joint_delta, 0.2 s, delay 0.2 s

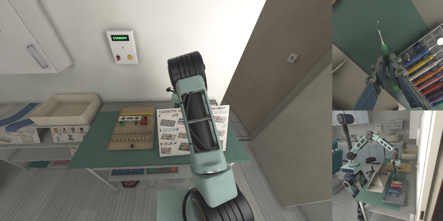R joints -16 46 -21 82 18 56 -76, 604 27 93, -1 0 -100, 92 -40 -1, 10. Torso joints 421. Base. Camera 3 132 682, 72 -3 -69, -4 -100 0

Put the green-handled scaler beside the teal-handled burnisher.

R574547441434555538691497 B500500500
